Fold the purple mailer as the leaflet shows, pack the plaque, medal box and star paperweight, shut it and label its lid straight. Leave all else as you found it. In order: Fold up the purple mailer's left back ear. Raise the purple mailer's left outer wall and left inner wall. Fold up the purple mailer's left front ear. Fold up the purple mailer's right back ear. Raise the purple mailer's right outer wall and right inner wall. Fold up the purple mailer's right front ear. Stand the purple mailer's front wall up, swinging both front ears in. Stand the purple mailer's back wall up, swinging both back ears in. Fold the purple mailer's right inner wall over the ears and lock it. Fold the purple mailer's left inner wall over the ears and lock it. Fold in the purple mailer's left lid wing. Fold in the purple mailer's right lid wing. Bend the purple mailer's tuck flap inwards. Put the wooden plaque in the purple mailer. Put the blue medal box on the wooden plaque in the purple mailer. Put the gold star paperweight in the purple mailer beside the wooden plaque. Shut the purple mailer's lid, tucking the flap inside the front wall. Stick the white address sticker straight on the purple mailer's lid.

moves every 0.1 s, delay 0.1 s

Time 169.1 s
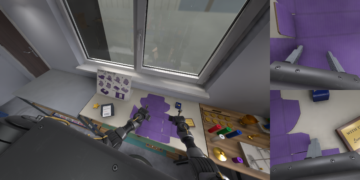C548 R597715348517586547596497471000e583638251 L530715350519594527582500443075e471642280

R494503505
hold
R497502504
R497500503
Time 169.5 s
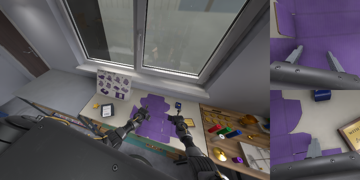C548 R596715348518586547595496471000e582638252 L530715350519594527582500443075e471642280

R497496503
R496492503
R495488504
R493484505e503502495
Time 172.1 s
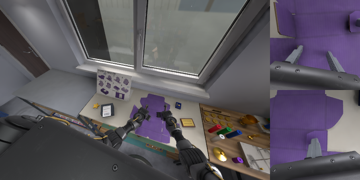C548 R568711357505586550600496496000e573635259 L530715349519594527582500443075e471642279

R528488489493505501500
R544481481490509501500
R551479476487511502500
R553486467484510503500
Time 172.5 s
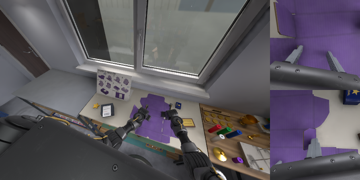C548 R582704351508591539599497486000e579637254 L530715349519594527582500443075e471642280

R551497459481508504500
R545510450479506504500
R541517446478505504500
R537521446479504505500
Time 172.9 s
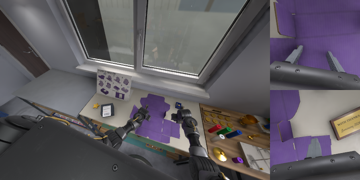C548 R598704335507598518598497479000e583638251 L530715349519595527582500443075e471642279

R533521452481503505500
R523522467486502503500
R513522483492501501500
R505519495
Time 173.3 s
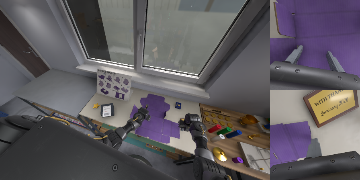C548 R610713318502600496597497476000e588637250 L530715349519595527582500443075e471642279

R501514499
R497508503499500500500
R493504505
R491504506
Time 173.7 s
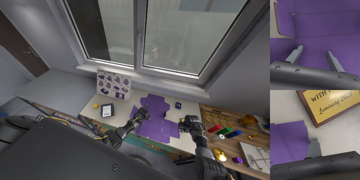C548 R610716318503600494597496476000e589637251 L530715350519594527582500443075e471642280

R490504506
hold
R494503504501500501500
R495501503508499499500
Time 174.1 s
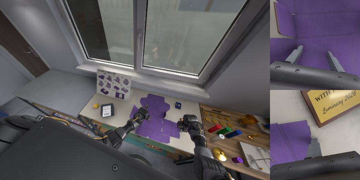C548 R608716318503600494597496475000e588637251 L530715350519594527582500443075e471642280

R495498503515499497500
R495494503519498496500
R494490503520499496500
R493487504520499496500
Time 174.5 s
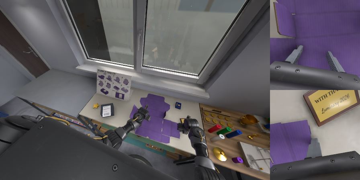C548 R608714318509598516597495475000e585642237 L530715349519595527582500443075e470642280

R492482504521500495500
R489473504521501495500
R485465505520502495500
R478458507519502496500
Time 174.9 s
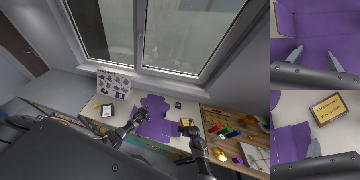C548 R605703319517589542596495471000e585645220 L530715349519595527582500443075e470642280

R471456510517500496500
R463458512515499496500
R457464515511499497500
R452473516507499499500
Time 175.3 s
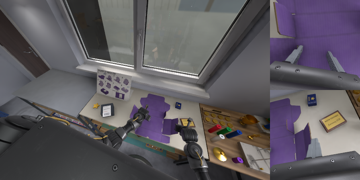C548 R593687322522578559595496470000e587646214 L530715349519594527582500443075e471642280

R449481518
R446490520500494500500
R445498521499489500500
R447509521499485500500
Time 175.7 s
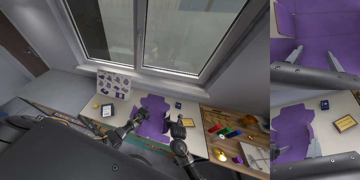C548 R576682327519576562597496475000e584646220 L530715349519595527582500443075e471642279

R452517519500484500500
R458524516500484501500
R467526513500485501500
R480520508499490501500
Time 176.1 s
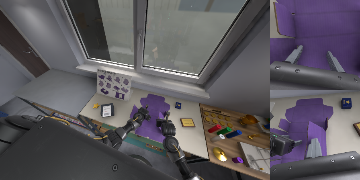C548 R557689334505576565600496497000e575646225 L530715349519595527582500443075e471642279

hold
hold
R501502502
hold
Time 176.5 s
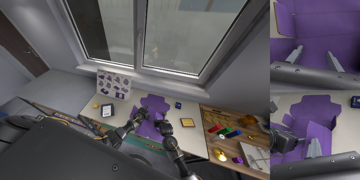C548 R554691334502577564600497501000e574646225 L530715349519595527582500443075e471642279

R501502502500500500500
hold
R513499495500502500500
R527496487500505500500e516500484
R545492477500509500500
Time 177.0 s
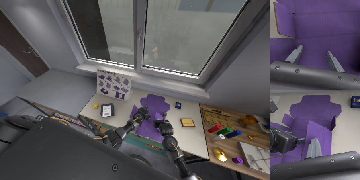C548 R555691334502576565600496500000e575646224 L530715349519595527582500443075e471642279

R554489471500510500500
R557493465499512500500
R554500462500512500500
R538519461501511500500
